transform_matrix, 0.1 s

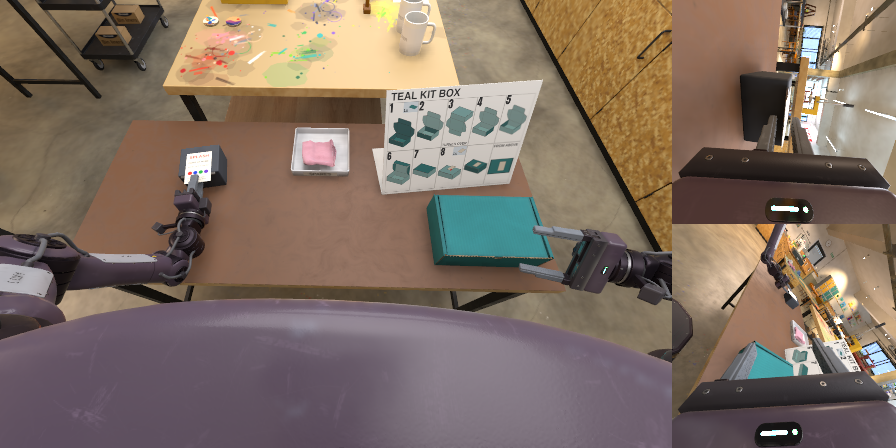R 337 -387 221, 29 92 -25, 58 3 81, 80. L 570 436 75, 97 21 -11, 10 2 99, 20. Base. Camera 117 2 740, 45 2 -89, 5 -100 0
right matrix: -0.759 0.582 0.291 0.337 0.380 0.033 0.924 -0.387 0.528 0.812 -0.247 0.221; gripper: 0.080
left matrix: -0.207 0.104 0.973 0.570 0.978 0.023 0.205 0.436 -0.001 0.994 -0.107 0.075; gripper: 0.020
base: 0.000 0.000 0.000

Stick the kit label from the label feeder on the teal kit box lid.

left matrix: -0.207 0.104 0.973 0.576 0.978 0.023 0.206 0.437 -0.001 0.994 -0.107 0.074
